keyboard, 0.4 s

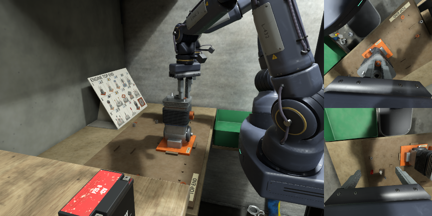R 151 191 1037, 0 100 -1, -29 -1 -96, 102. L 83 202 771, 0 100 0, -88 0 -47, 18. Base. Camera 1242, 0 31 95, 100 1 0

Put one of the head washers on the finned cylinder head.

L> f8 x2
